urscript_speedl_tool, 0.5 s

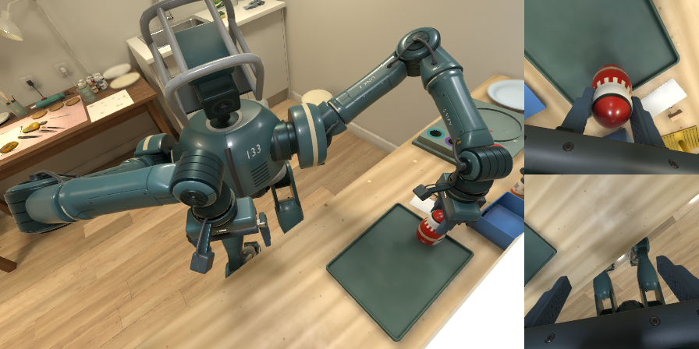R -124 437 208, 0 100 0, -99 0 -12, 110. L 350 597 309, -1 100 0, 22 0 98, 45. Base. Camera 1485, -12 74 66, 99 17 0

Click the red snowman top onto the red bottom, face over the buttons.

speedl(in_tool([0.000, 0.000, 0.000, 0.00, 0.00, 0.00]), a=5) # right
rq_move(0) # right
speedl(in_tool([0.000, 0.000, 0.012, 0.00, 0.00, 0.00]), a=5) # left
rq_move(163) # left
set_base([0.000, 0.000, 0.000])
